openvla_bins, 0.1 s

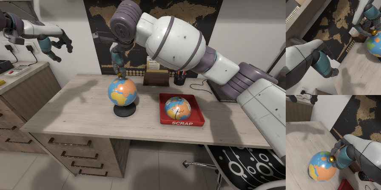R -111 -113 574, 1 78 62, -37 -57 73, 5, tips 9 40 153, 33 75 155, 9 55 86. L -360 -188 529, -9 43 90, -48 77 -42, 27, tips 21 -25 153, 22 -91 155, 8 -54 93. Base. Camera 528, 0 -78 -63

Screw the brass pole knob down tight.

128 128 128 128 128 128 0 129 128 128 126 128 128 128 128 128 128 128 128 128 128 128 57 128 128 128 128 128 128 128 128 128 128 128 128
